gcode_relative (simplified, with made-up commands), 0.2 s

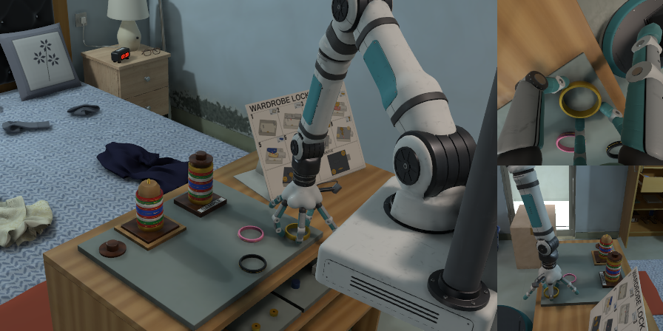R 431 -232 33, 0 1 -100, 4 100 1, 70, tips 0 -41 147, 110 -36 131, 25 35 147, -27 37 147, -112 -36 129. Base. Camera -166 942 908, 49 -74 -47, -82 -57 5

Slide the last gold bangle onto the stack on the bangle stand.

G91 G1 X0.1 Y0.1 Z0.8 A0.0 B0.0 C0.0 S64.9
M100 (thumb) 0.0 -2.8 0.0
M100 (middle) 2.0 3.1 0.1
M100 (ring) 1.1 -1.5 -0.2
